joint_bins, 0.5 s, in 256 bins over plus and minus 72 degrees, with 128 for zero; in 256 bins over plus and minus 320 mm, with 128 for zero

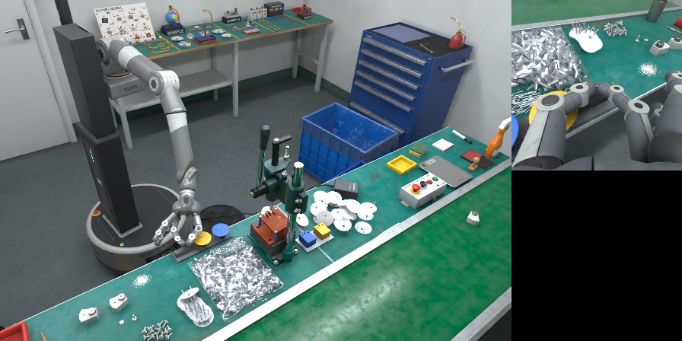R joints 85 89 -15 64 68 -41 84, -139 -803 804, -56 -70 -44, -79 61 3, 0, tips 0 -13 176, 30 110 168, 0 10 178, -30 110 168. Torso joints 890. Base. Camera -636 -1694 1937, 55 57 -62, 73 -68 3

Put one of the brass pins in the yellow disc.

125 120 131 138 129 124 128 0 128 128 128 128 128 128 128 128 128 128 128 128 127 128 128 128
